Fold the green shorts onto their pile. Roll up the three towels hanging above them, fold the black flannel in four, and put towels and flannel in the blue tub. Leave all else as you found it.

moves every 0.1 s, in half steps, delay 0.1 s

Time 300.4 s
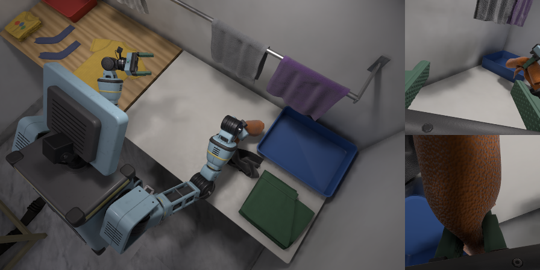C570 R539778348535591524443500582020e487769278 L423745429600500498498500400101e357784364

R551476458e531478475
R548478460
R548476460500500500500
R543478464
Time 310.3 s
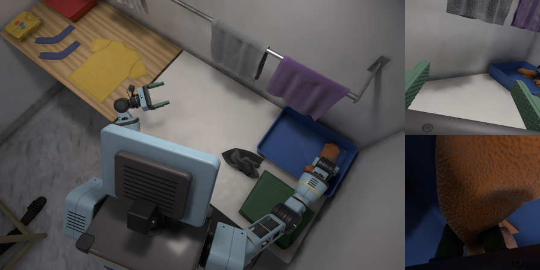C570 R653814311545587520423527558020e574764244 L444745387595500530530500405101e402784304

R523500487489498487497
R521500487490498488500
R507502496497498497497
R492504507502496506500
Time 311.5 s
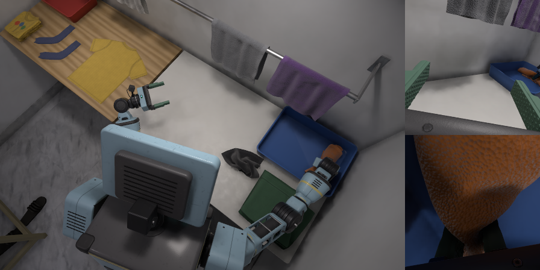C570 R650815313536589526416519550019e574762245 L444745387595500530530500405101e402784304

R497504503
hold
R497504503501498502490
R496504501
R496504501501500504510
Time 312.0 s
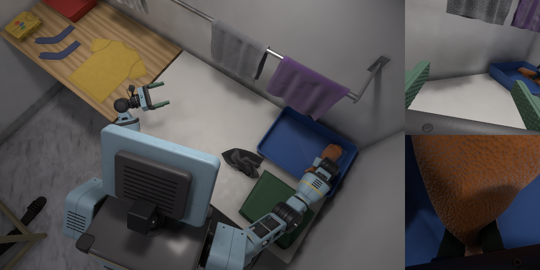C570 R650815313536590527416519550017e574762246 L444745387595500530530500405101e402784304

R498502501
R498502501501498502517
R498500501
R496500501501500502514
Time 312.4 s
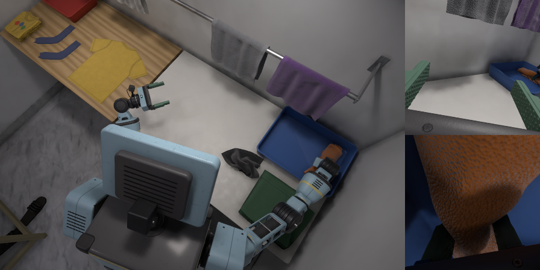C570 R650815313535590527415518550039e575762245 L444745387595500530530500405101e402784304

hold
R499502503500500500513
R501500502
hold
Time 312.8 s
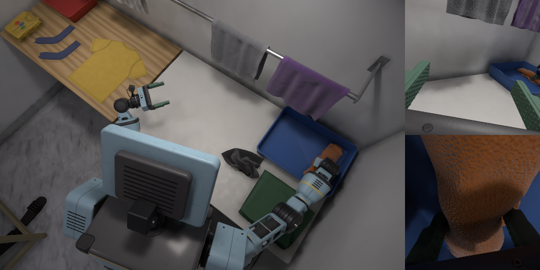C570 R650814313535590527415517550066e575762245 L444745387595500530530500405101e402784304

hold
R498498501500500500503
R493486498
R491472497
R490462495
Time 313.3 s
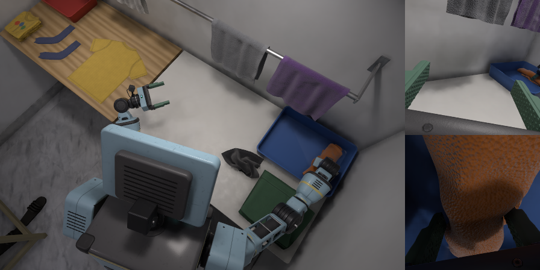C570 R649813313535590527415517550069e575763244 L444745387595500530530500405101e402784304

R489460493
R489462493
R490462495
R490464495
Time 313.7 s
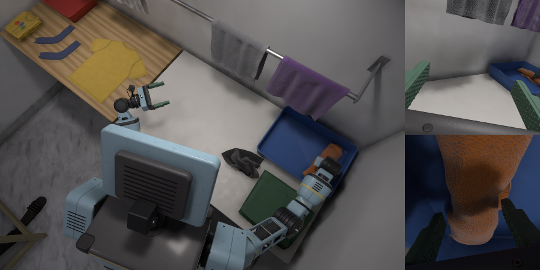C570 R647805312535590527415518550069e576764240 L444745387595500530530500405101e402784304

R490466495
R492480496
hold
R500500500
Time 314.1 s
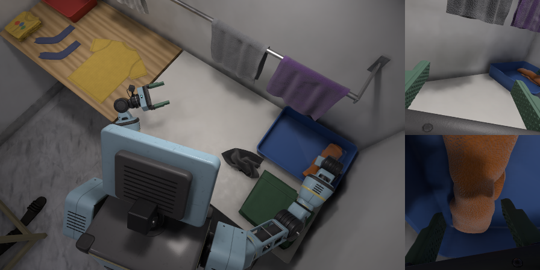C570 R645798311535590527415518550069e576764238 L444745387595500530530500405101e402784304

hold
hold
hold
R482476510508504506504
R466452517518508511506
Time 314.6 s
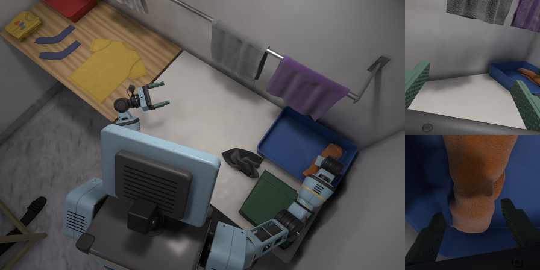C570 R644798311534590528415517550069e577764238 L444745387595500530530500405101e402784304

R458440521523510512500
R458442521522510510503
R458442521520510510500
R458442521521510512500
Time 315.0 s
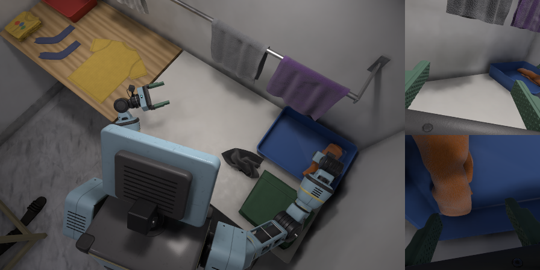C570 R635785316530587540418501558078e575766237 L444745387595500530530500405101e402784304

R461440523523510512500
R459444523523510514504
R451456526522514524500
R446470529522520537500
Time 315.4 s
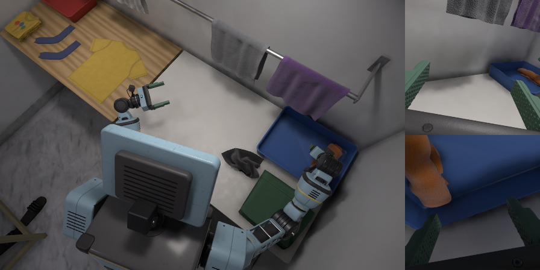C570 R626773320525582552424483563082e573768238 L444745387595500530530500405101e402784304

R443478532522524543500
R443478532524524545504
R443474532524524545500
R443474532524524545500
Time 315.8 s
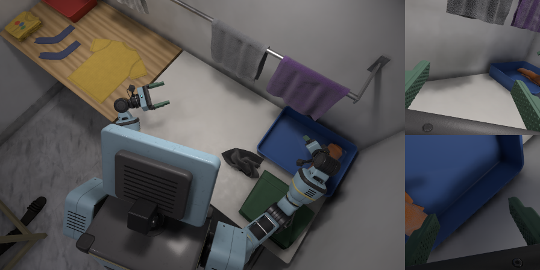C570 R614767327509577564446450568086e568771246 L444745387595500530530500405101e402784304

R443474532524524543500
R443476532523524545504
R446474534523524545500
R448474533522522543500
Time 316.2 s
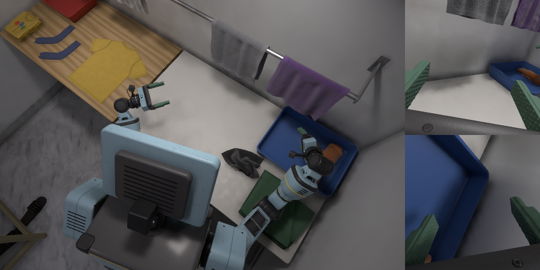C570 R602762335498565576480425563090e558775253 L444745387595500530530500405101e402784304

R448480529512514546500
R450486526501506550503
R451488526497502551500
R451490526497500551500
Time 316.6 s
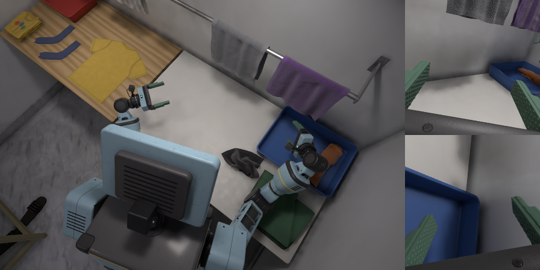C570 R591758341484556581514420558093e549776261 L444745387595500530530500405101e402784304

R453488525497500551500
R453486525495500552500
R453486525497500551500e487490519
R453486525497500551504e494498506
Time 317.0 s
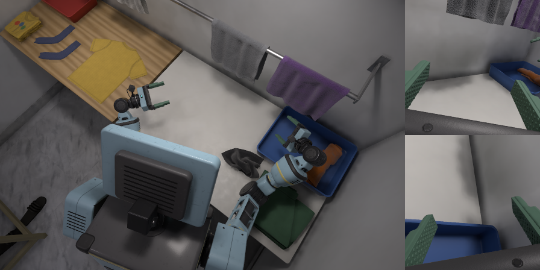C570 R581755347463547580543432559093e545772269 L444745387595500530530500405101e402784304

R455486524495500552500e487498511
R455484524497500551500e472494519
R455486524497502551500
R455484524497502551500
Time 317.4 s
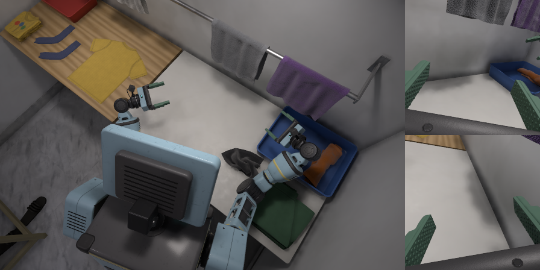C570 R571752352448531580566455560097e541771272 L444745387595500530530500405101e402784304

R455484524497500551500
R458482526498500553503
R458484526495502552500
R462484525496502547500
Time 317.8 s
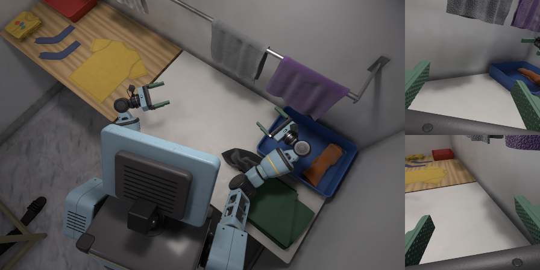C570 R561748358440508580579489560100e530769277 L444745387595500530530500405101e402784304

R476490516499500530500
hold
hold
hold
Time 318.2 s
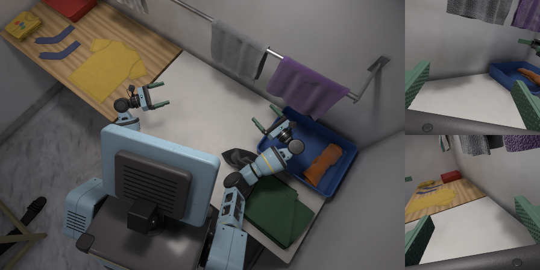C570 R558746360440500580580500560100e526769279 L444745387595500530530500405101e402784304

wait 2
B500501499
B500504497
B501509494
B502514490
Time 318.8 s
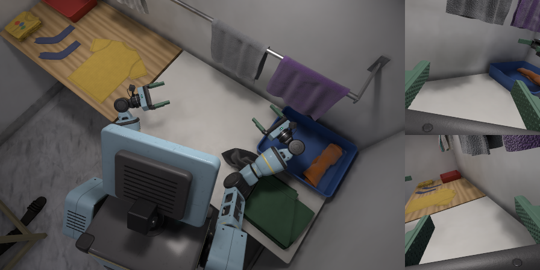C570 R558747360440500580580500560100e526769279 L445745387596500529529500404101e402784305

B502518486
B503522484
B503526481
B504529478
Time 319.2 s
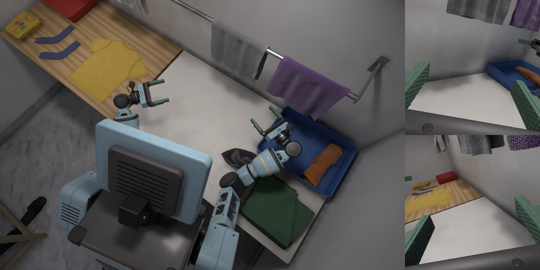C570 R556747359443500582582500557100e522769279 L444745391597500525525500403101e399784309

B504531476
B505534475
B505536474
B505537473
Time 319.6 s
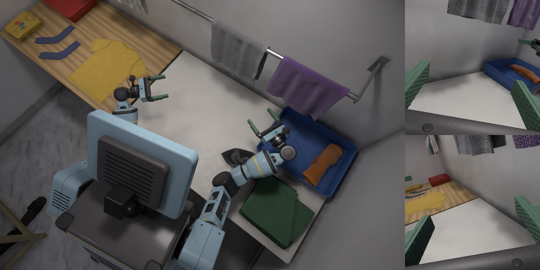C570 R553747357450500586586500550100e513769279 L444745397598500518518500402101e393784319

B505537472
B505537472
R502500499 B505537472
B505536473
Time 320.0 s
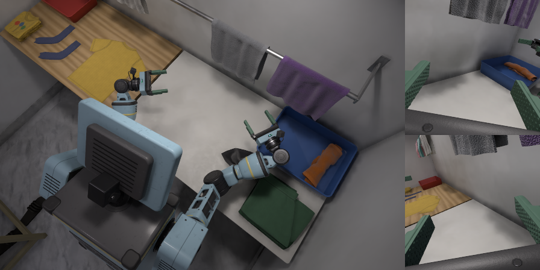C570 R549746355457500590590500543100e503769281 L444745404600500510510500400101e387784330

B505535474
B504532476
B504529478
B503526481
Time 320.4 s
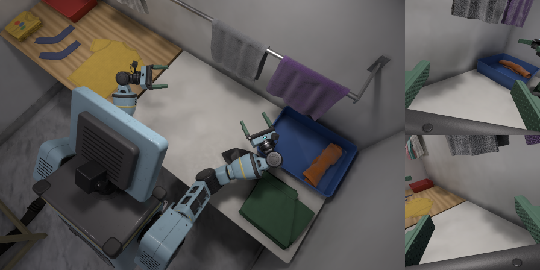C570 R546746353464500593593499536100e494769283 L444745410600500502502500400101e382784341

B503523483
B502518486
B502514489
B501510493
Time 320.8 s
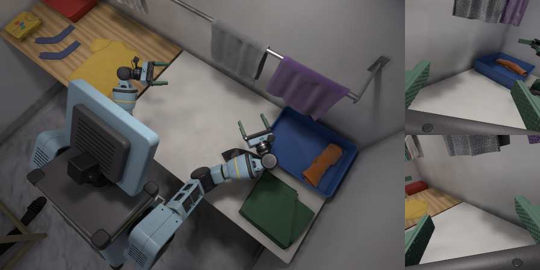C570 R544746352469500595595499531100e488769285 L445745414600500497497500400101e379784349

B501505496
hold
hold
hold
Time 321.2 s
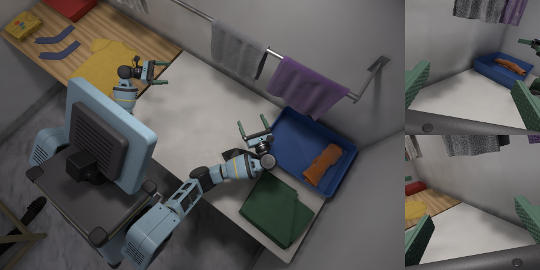C570 R544746352470500595595500530100e487769285 L446745415600500496496500400101e378784351

hold
hold
R498492517 L527494502
R495486534 L554486502
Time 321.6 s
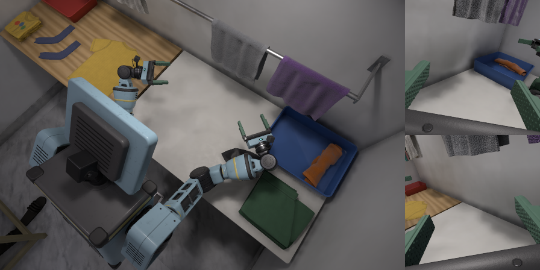C570 R544746352470500595595500530100e487769285 L446745415600500497497500400101e379784351

R496482541 L565482504
R496484541 L564486505
R493482540 L562484503
R493484540 L562484503
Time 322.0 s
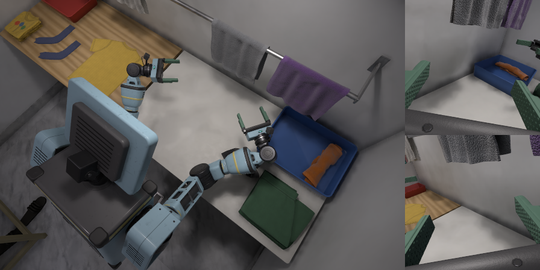C570 R543743361469500595595500531100e487765288 L460741415600500496496500400101e385779352

R494482539 L561484504
R496484538500500500500 L561484504
R494482539 L564484505
R494482539 L564482505
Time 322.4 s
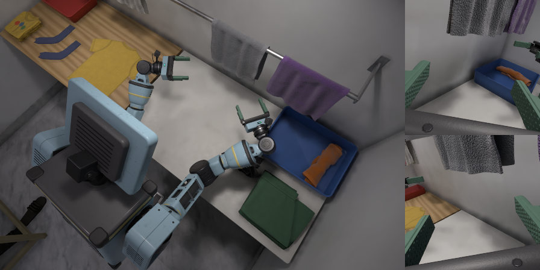C570 R541739369469500595595500531100e488761291 L473738416600500496496500400101e391774354

R494482539 L562482503
R494484539 L561484504
R496482541 L562486503
R495484536 L558486504
